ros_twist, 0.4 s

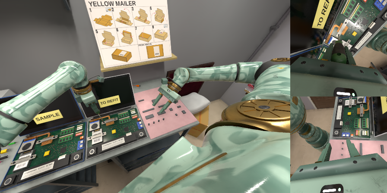R 333 -295 164, 0 71 -71, 100 -1 0, 49. L 519 -16 182, 0 1 -100, -100 -2 0, 33. Base. Head -36 46. Camera 112 -47 586, 56 -41 -72, -59 -81 0

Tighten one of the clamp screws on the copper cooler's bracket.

right_twist: {linear: {x: 0.000, y: 0.000, z: 0.000}, angular: {x: 0.00, y: 0.00, z: 0.00}}
right_gripper: {position: 0.049}
left_twist: {linear: {x: 0.000, y: 0.000, z: 0.000}, angular: {x: 0.02, y: -0.01, z: 2.17}}
left_gripper: {position: 0.023}
cmd_vel: {linear: {x: 0.000, y: 0.000}, angular: {z: 0.000}}
head: {pan: 0.00, tilt: 0.00}
